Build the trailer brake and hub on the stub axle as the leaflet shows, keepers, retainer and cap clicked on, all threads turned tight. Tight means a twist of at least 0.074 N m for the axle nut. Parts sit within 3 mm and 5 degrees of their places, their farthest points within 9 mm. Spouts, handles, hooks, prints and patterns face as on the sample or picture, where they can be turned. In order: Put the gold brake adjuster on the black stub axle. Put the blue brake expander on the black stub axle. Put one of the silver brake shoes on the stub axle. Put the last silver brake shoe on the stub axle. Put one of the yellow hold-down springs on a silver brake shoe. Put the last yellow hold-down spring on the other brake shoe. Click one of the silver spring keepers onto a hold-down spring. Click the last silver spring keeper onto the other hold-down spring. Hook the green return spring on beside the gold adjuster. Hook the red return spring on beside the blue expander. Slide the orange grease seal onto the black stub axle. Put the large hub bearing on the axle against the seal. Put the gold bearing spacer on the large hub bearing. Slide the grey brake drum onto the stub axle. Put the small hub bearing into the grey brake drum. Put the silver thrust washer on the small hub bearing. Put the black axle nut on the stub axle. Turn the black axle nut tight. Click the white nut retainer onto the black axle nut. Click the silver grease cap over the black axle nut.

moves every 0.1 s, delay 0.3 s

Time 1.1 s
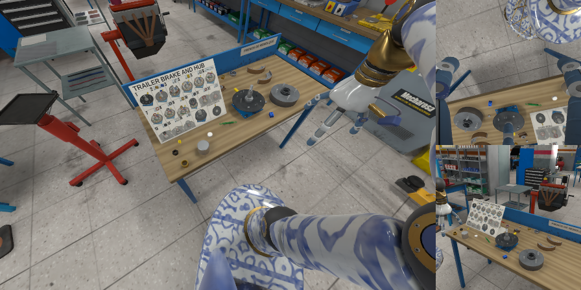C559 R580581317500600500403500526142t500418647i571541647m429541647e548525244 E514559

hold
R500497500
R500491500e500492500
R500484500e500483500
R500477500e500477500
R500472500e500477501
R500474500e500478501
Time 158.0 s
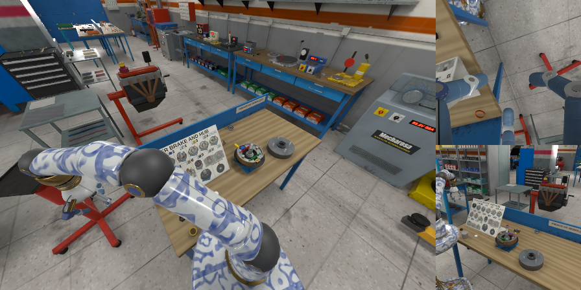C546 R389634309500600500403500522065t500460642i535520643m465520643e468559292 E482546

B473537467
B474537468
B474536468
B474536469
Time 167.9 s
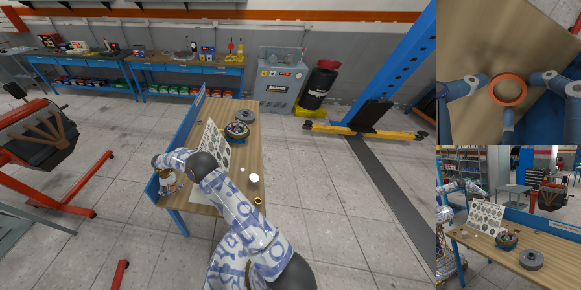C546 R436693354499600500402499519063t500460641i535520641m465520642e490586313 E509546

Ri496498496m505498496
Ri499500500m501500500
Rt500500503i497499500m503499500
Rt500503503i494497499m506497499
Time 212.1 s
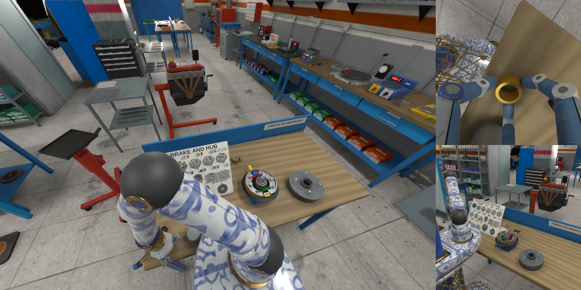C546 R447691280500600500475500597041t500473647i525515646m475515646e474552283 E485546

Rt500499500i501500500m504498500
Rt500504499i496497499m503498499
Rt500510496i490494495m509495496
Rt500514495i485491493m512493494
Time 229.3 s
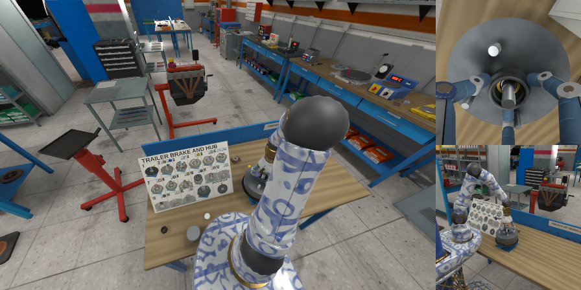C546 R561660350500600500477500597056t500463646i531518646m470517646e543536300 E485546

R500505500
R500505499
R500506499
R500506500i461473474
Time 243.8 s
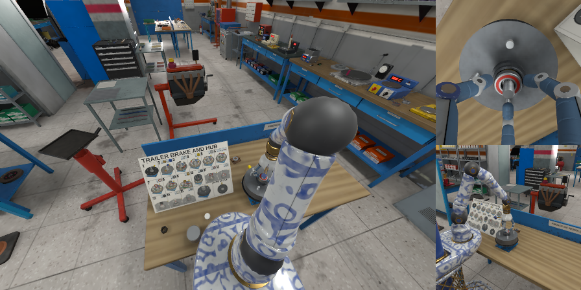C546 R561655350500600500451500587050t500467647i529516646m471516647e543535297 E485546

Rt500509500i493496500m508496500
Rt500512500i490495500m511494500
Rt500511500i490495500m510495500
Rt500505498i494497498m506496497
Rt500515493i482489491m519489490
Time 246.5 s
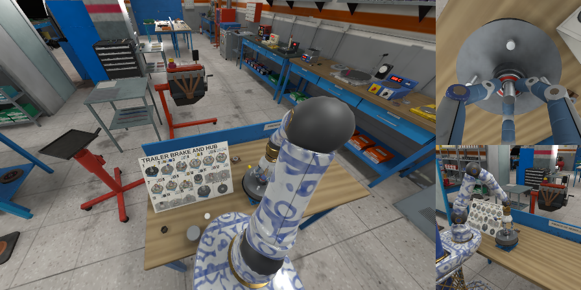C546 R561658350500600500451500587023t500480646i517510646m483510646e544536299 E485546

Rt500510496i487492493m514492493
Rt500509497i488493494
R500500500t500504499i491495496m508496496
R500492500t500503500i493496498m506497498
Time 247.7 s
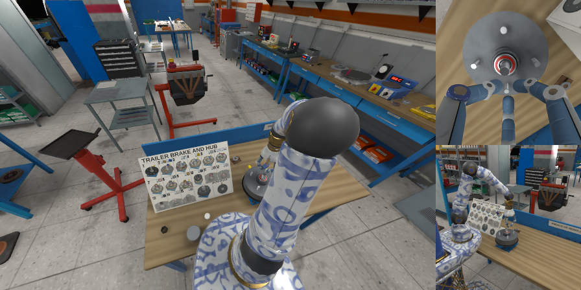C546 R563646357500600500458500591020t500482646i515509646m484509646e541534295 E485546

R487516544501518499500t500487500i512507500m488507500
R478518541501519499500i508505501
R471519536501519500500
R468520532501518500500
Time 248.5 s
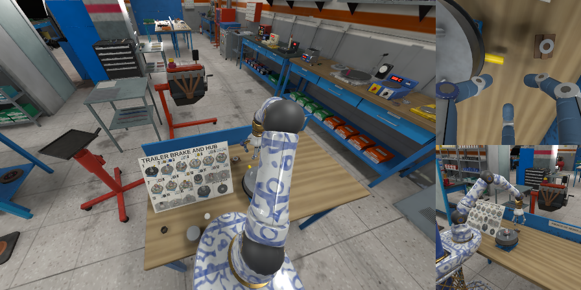C546 R552658391500600499509501600051t500466646i529517647m471517646e541550323 E485546

R473532519501517500500
R480536514501516500500
R489535508501512500500
R495528504501508500500
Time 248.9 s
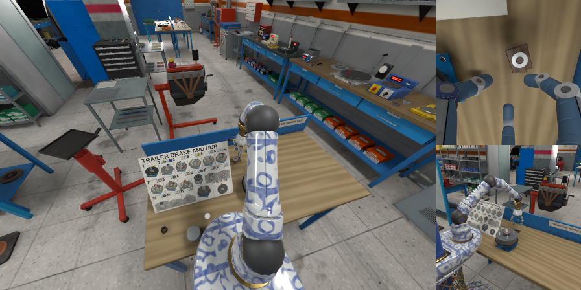C546 R538668401500600499536501593051t500466646i529517647m471517646e533560334 E485546

R499516501501504500500
hold
R500501499
hold
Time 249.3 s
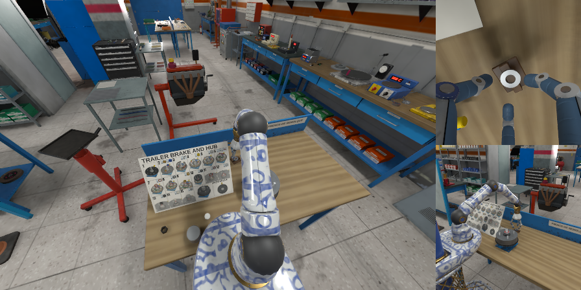C546 R534682405500600499550501586051t500466646i529517647m471517646e529570340 E485546

hold
hold
R500507501
R500514503
R499517502
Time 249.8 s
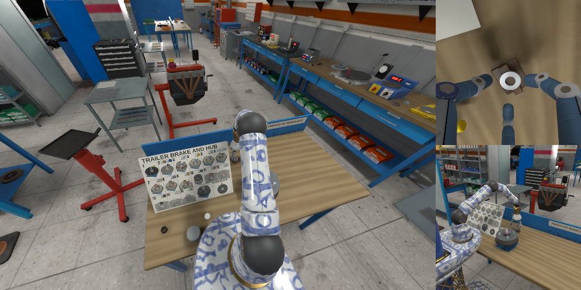C546 R534682405500600500550500586051t500466646i529517647m471517646e529570341 E485546

R499514501
R500508500
hold
hold
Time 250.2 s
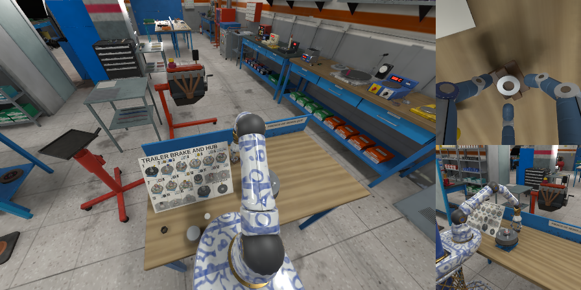C546 R533687405500600500550500586051t500466646i529517647m471517646e528574343 E485546

Rt500502501i497498500m502499501
Rt500504501i495497500m504498501
Rt500504500m504498500
Rt500506500i495497500m505497500
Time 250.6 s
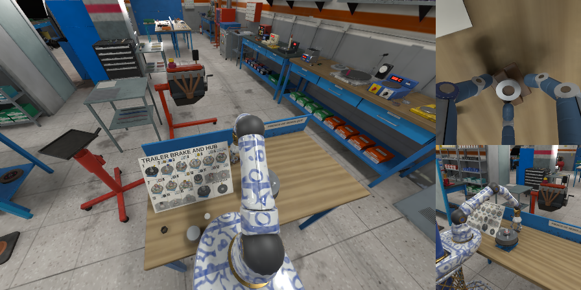C546 R533689406500600500550500586051t500466646i529517647m471517646e529575343 E485546

Rt500506500i495497500m505497500
Rt500505500i495497500
Rt500506500i495497500m505497500
Rt500503500i495497500m505497500
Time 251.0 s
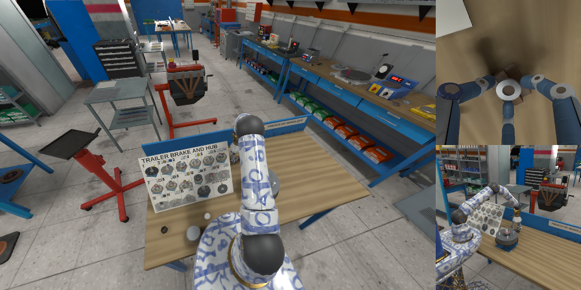C546 R533689406500600500550500586040t500472647i524514647m475514647e529575343 E485546

Rt500501499i500499499m503499499
Rt500506497i493495496m507496496
Rt500511495i487492493m513493493
Rt500515494i481489491m517490492
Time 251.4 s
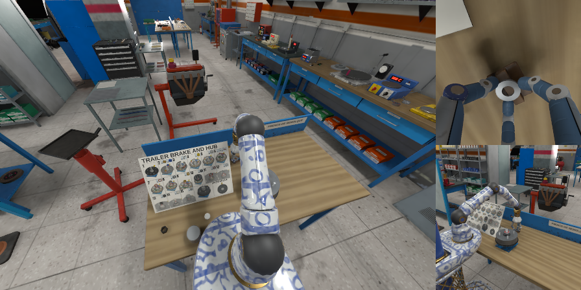C546 R533689406500600500550500586033t500475648i520512648m478512648e529575343 E485546

Ri482490491
Rm516491493
Ri484490492
Rm517492492
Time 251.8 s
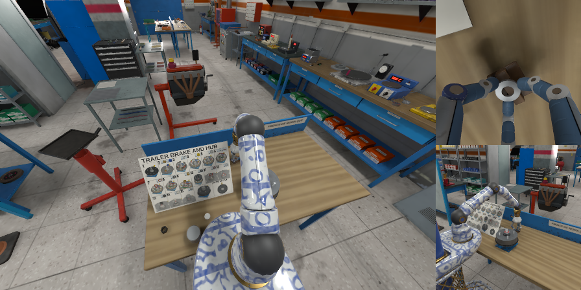C546 R533689406500600500550500586030t500476646i519511646m480511646e529575343 E485546

hold
R500498499
R503488495
R508476490
R515467481
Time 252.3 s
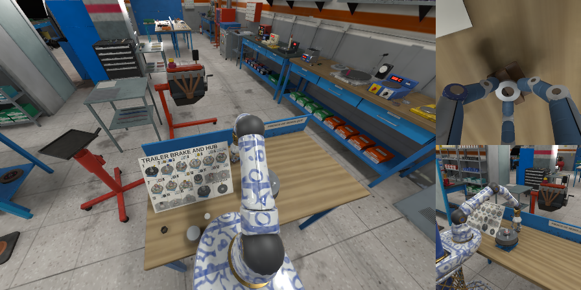C546 R533689406500600500550500586030t500477646i519512646m480511646e529575343 E485546

R520464473
R523462468i485489492
R524461467
R525461466
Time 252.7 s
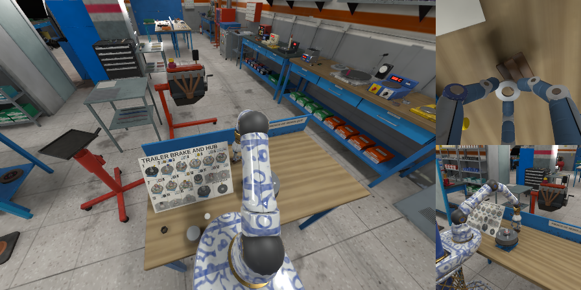C546 R537681401500600500550500586030t500477646i519512646m480511646e530567339 E485546

R525462465
R524464464
R523466462
R522470458
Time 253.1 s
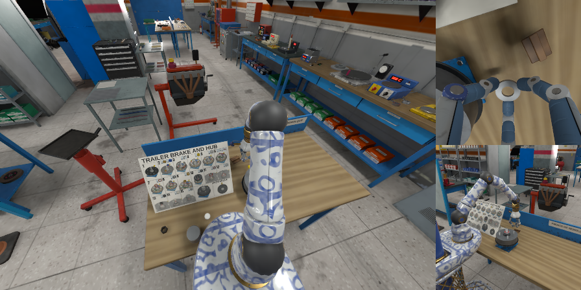C546 R546665388500600501550499586030t500477646i519511646m480512646e534551325 E485546

R520475454
R516483452
R512493453498500499500
R508504463
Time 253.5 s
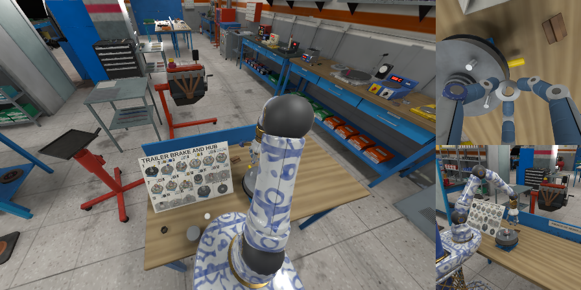C546 R555651372500600501550499587030t500477646i519511646m480512646e537540309 E485546

R505512476
R503510489
R501504496
hold
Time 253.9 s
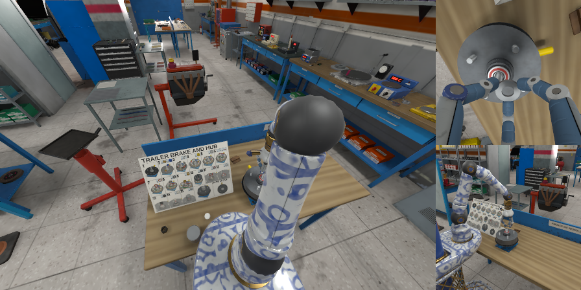C546 R560648353501600500550499587030t500477646i519511646m480512646e537534295 E485546

R500500500
hold
hold
R500500500
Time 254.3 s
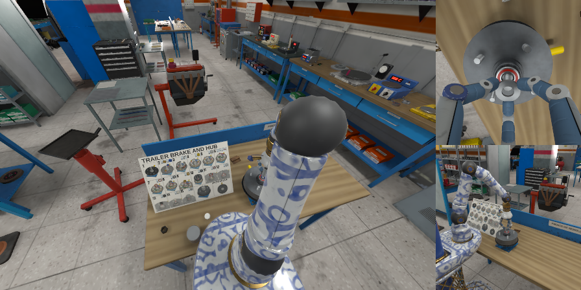C546 R561651350501600500550500587030t500477646i519511646m480512646e537534295 E485546

R500502500500500501500
R500504499
R500505499
R500505500
R500505500
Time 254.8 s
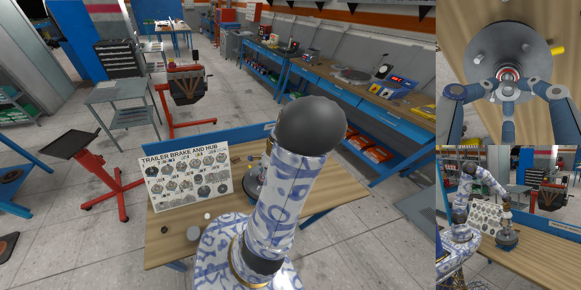C546 R561651350500600499550500587030t500477646i519511646m480512646e537534296 E485546

R500505500
R500505500
R500505500
R500505500
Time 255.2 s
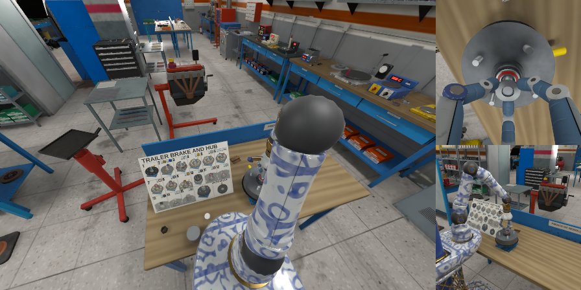C546 R561653350500600499550501587030t500477646i519511646m480512646e538534297 E485546

R500505499
R500505500
R500505500
R500505500
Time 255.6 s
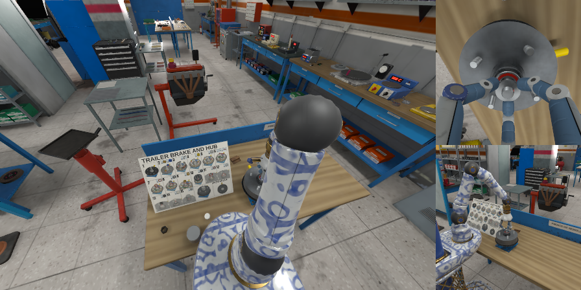C546 R561655350500600499550501587030t500477646i519511646m480512646e538535299 E485546

R500504500
Rm516490492
hold
hold
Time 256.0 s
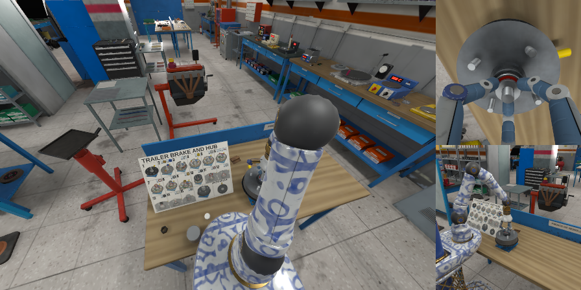C546 R561658350500600499550501587030t500477646i519511646m480512646e539536300 E485546

Rt500507498i492494497m509495497
R500500500t500501500i500500501m500501500
Rt500499500i501500500m499501500
R500500500t500499500i502501500m499501500
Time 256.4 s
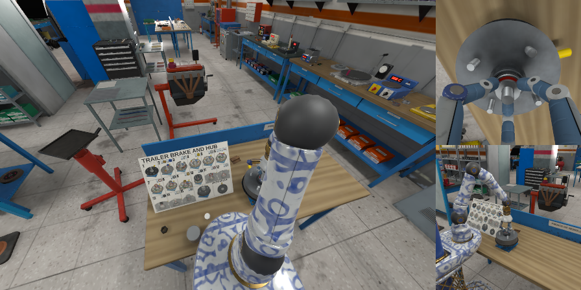C546 R561658350500600499550500587030t500477646i519511646m480511646e539536300 E485546

Rt500498499m499501499
Rt500498500i503501500m498501500
Rt500495499i506503500m496503500
Rt500496500
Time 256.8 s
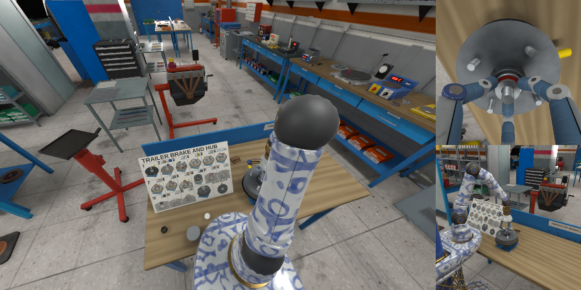C546 R561658350500600499550500587033t500474647i520512647m478512647e539536300 E485546

Rt500498500
hold
hold
hold
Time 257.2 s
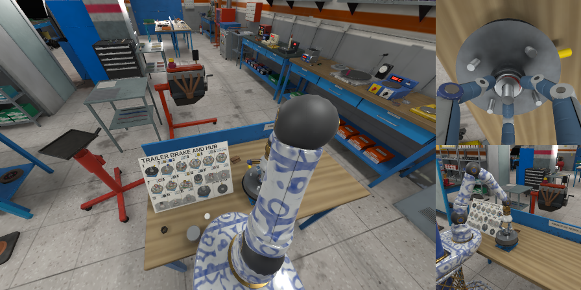C546 R561658350500600499550501587042t500470646i525514646m475514647e539536300 E485546

hold
R500497500
R500485500
R498473499
R487469495500498500500
R474472492500495500500
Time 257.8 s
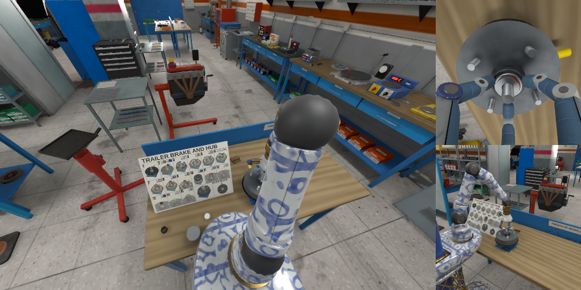C546 R561657350500600499550501587044t500470647i526515646m474515647e539536300 E485546

R460481488500493500500
R452488485500492500500
R448492483499491501500
R447493483499490501500
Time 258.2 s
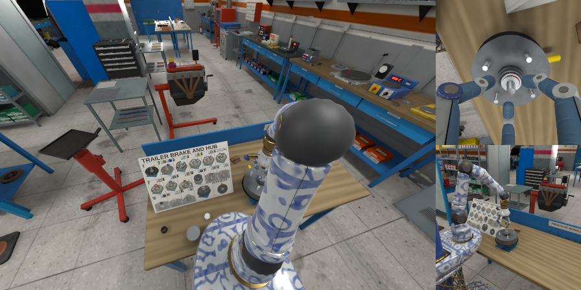C546 R554645348500600500546500589044t500470647i526515646m474515647e535532290 E485546

R447494483500490501500
R447493484500490501500
R447493484499490501500
R447494483499490501500
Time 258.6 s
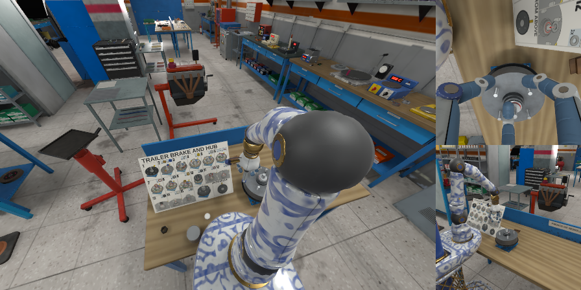C546 R532642341501600500534500594044t500470647i526515646m474515647e531530279 E485546

R446497482500491501500
R446500481500491501500
R447503481499490502500
R448507481499490502500
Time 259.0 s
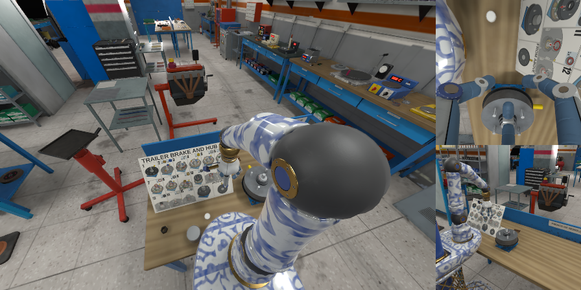C546 R511639334501600500520500598044t500470647i526515646m474515647e529529272 E485546

R449512480499491501500
R450516479500491501500
R452520478500490501500
R454524478499490502500
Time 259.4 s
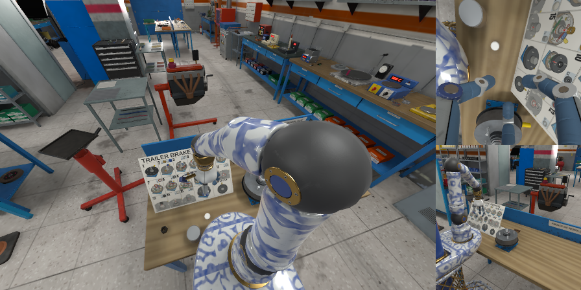C546 R489641327501600500507500600044t500470647i526515646m474515647e526529273 E485546

R456529478499490502500
R458533478500490501500
R461536478500490501500
R463537478499491501500e463520528
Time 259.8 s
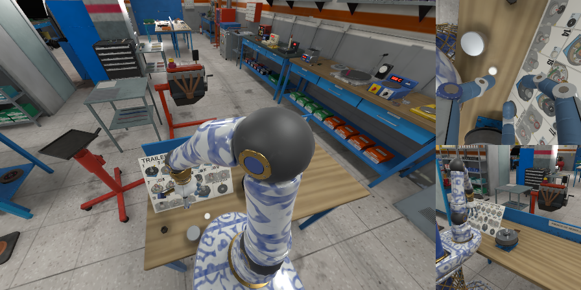C546 R470650318501600500493500600044t500470647i526515646m474515647e519531283 E485546

R465538478499491501500e461523524
R465539478500490501500
R466538478500490501500
R469536480500491501500
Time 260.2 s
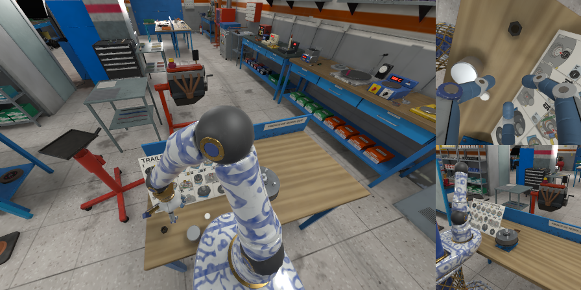C546 R454664310501600500480501598044t500470647i526515646m474515647e505538295 E485546

R477532485500494501500
R485526490500496501500
R493515495
hold
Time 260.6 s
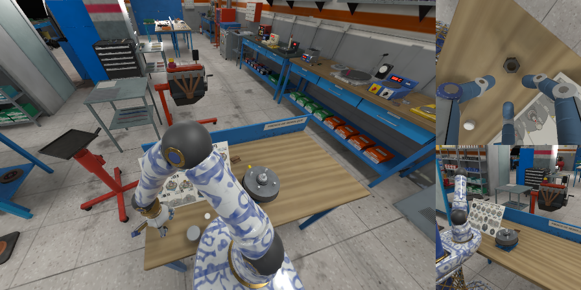C546 R441679301501600500467501594044t500470647i526515646m474515647e487548300 E485546

R500501500
hold
R500501500
R501507501
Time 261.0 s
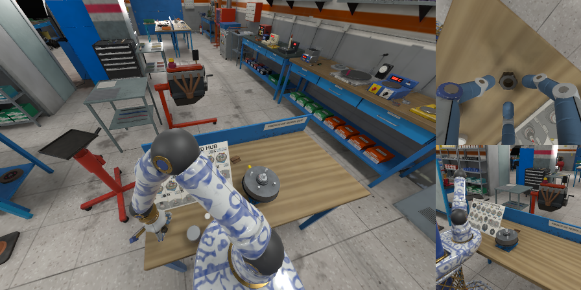C546 R438684300500600500464500593044t500470647i526515646m474515647e480553300 E485546

R502513501
R501516501
R501514500
R500509500
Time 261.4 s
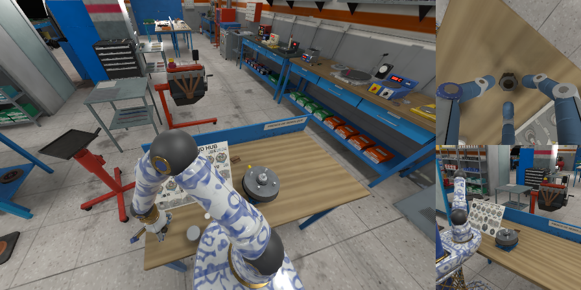C546 R438687300500600500465500593044t500470647i526515646m474515647e479554300 E485546

hold
hold
Rt500503500i498499500m503498500
Rt500505500i496498500m505497500
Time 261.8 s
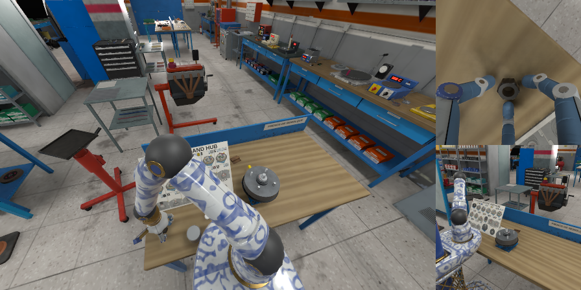C546 R438691300500600500465500593044t500470647i526515646m474515647e476558301 E485546

Rt500505500
Rt500505500i496498500m505497500
Rt500505500i496498500m505497500
Rt500505500i496498500m505497500
Rt500505500i496498500m505497500
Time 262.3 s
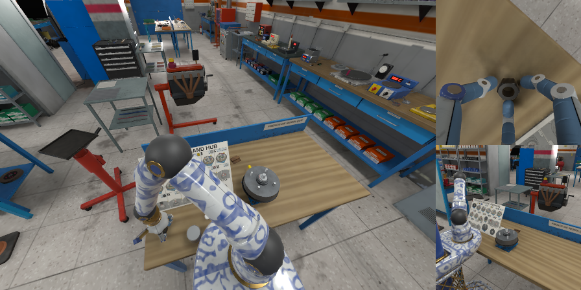C546 R438691300500600500465500593037t500474647i524514646m477513647e476558300 E485546

Rt500505500i496497500m505497500
Rt500501500i499499500m502499499
Rt500506497i493496496m508495495
Rt500510495i486492493m514492492
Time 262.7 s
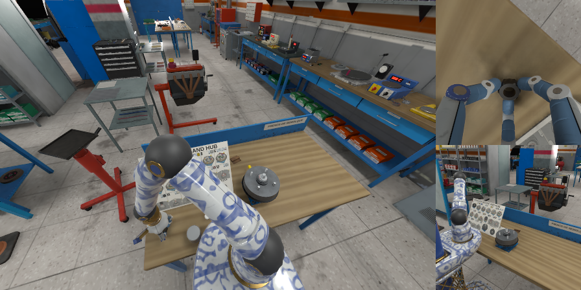C546 R438691300500600500465500594027t500480647i520512647m482510647e476558300 E485546

Rt500513493i483490491m517490490
Ri484491492
hold
hold
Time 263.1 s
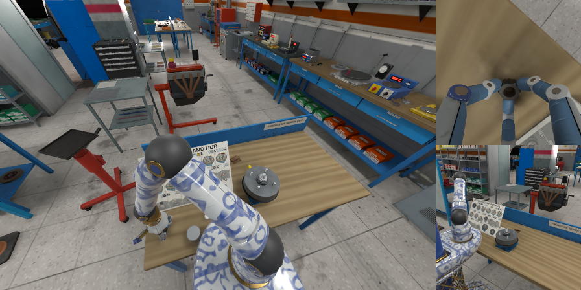C546 R438691300500600500465500594024t500481647i519511646m483510646e476558300 E485546

R505488502500499501500
R512478507500496501500
R525476515500490500500
R536480522500485499500
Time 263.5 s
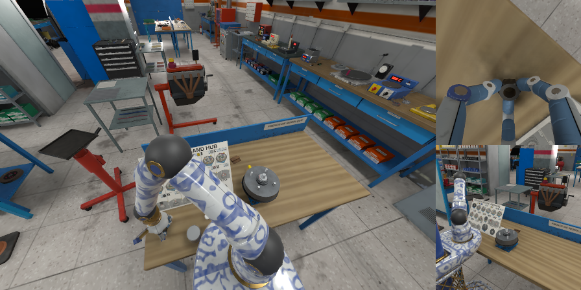C546 R438691300500600500465500594023t500481646i518511646m484510646e476558300 E485546

R543483526500482499500
R545483527500481500500
R545483526500481500500
R545483526500481499500
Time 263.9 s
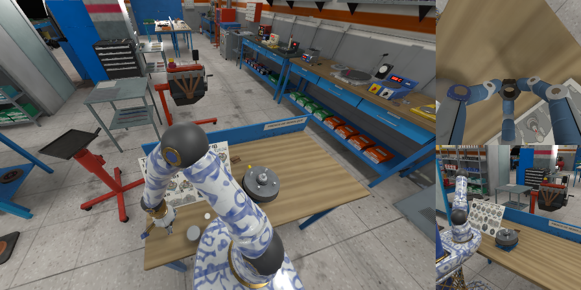C546 R447683305500600500453500588023t500481646i518511646m484510646e487550303 E485546

R545483527500481499500e547488507
R545482527500481500500e547489504
R545482527500481500500e545489498
R545483527500481499500e541491493
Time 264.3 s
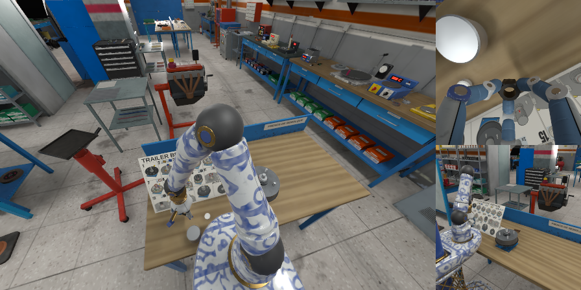C546 R466676316500600500431500572023t500481646i518511646m484510646e505543307 E485546

R545483527500481499500e538493490
R546483527500481499500e535493487
R546483527500481500500
R546483527500481500500
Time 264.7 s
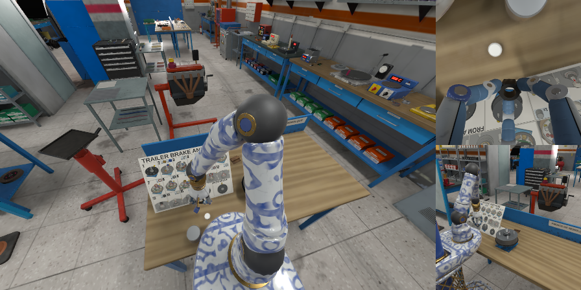C546 R485669327500600500414500550023t500481646i518511646m484510646e524538306 E485546

R546483527501481499500
R547483525501480499500
R548483523500480499500
R549483522500481499500
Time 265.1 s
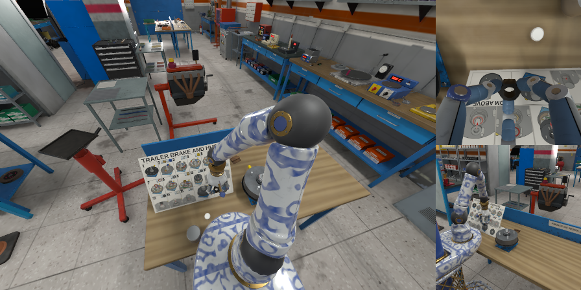C546 R504662337500600499403500525023t500481646i518511646m484510646e538536301 E485546

R550483519500481499500
R550484516501481499500
R551485510501481499500
R552485506500481499500
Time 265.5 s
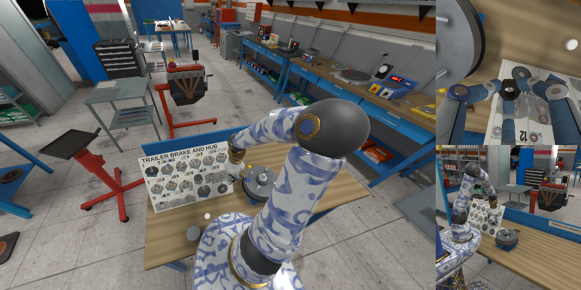C546 R524655347500600499400500497023t500481646i518511646m484510646e548535295 E485546

R551486501500481499500e519502484
R548490498500482499500e519503485
R537500497500486499500
R523509498500491499500
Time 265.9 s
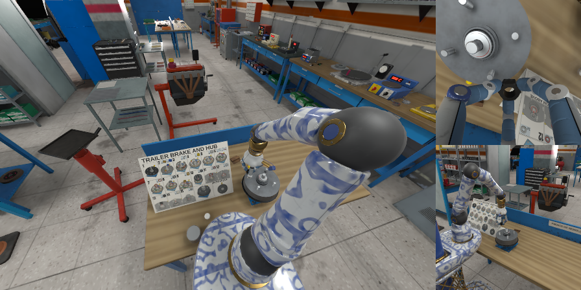C546 R545648351500600499405500470023t500481646i518511646m484510646e555535289 E485546

R510509500
hold
R500500500
R500500500500499500500i484491491m515491492
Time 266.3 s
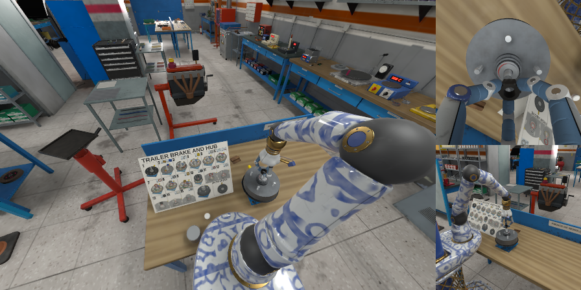C546 R561648350501600499413500451023t500481646i518511646m484510646e563537286 E485546

R500500500
R500500500500500500500
hold
R499501499
